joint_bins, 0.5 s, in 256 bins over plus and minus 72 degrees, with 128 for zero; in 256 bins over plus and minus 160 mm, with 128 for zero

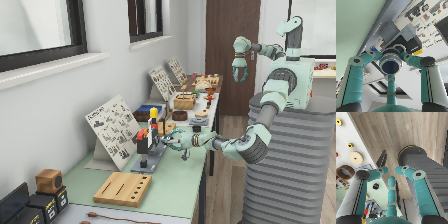R joints 109 69 -88 117 -123 130 34, 389 -361 279, 0 0 -100, -86 52 0, 19, tips 0 -18 146, 15 9 147, -15 9 146. L joints 1 63 -32 118 -24 -42 1, 524 364 94, 98 -5 -19, 10 97 22, 43, tips 0 29 146, 28 -16 146, -24 -14 145. Torso joints 427. Base. Camera -152 1538 670, 48 -83 -30, -87 -49 -2

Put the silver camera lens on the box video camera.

128 128 128 128 128 128 128 36 128 128 128 128 128 128 128 128 128 130 99 132 121 113 99 126 50 128 128 128 128 128 128 128 128 128 128 128 128 128
